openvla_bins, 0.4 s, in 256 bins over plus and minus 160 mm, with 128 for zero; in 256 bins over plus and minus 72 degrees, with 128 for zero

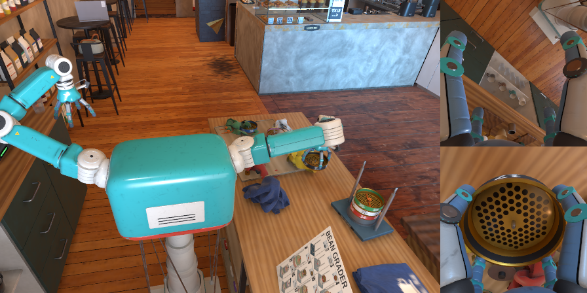R 482 63 1463, -2 81 59, -100 0 -3, 112, tips 0 -63 124, 63 0 124, 0 63 124, -63 0 124. L -596 -128 1195, -2 81 59, 98 -10 16, 126, tips 0 73 123, 73 0 123, 0 -73 123, -73 0 123. Base. Camera 1073, 2 -81 -59

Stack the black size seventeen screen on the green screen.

147 117 59 129 104 111 197 128 128 128 128 128 128 128 128 128 128 128 128 128 128 128 128 128 128 255 128 128 128 128 128 128 128 128 128 128 128 128 128 128 128
